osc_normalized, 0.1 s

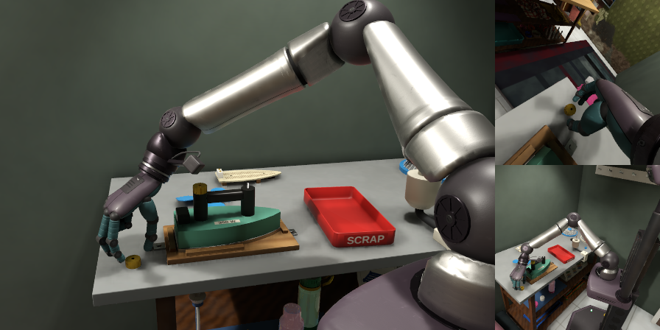R 549 234 31, 0 -1 -100, -4 100 -1, 38, tips 15 19 124, 23 72 126, 6 72 126, -10 41 63, -22 40 58. Base. Camera -133 435 426, 79 -52 -32, -54 -84 1

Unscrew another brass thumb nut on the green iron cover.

[0.002, -0.006, 0.056, -0.003, 0.027, -0.280, 0.23, 0.000, 0.000, 0.000, 0.000, 0.000, 0.000, 0.000, 0.000, 0.000, 0.000, 0.000, 0.006, 0.000, 0.000, 0.000, 0.000, 0.000, 0.000]
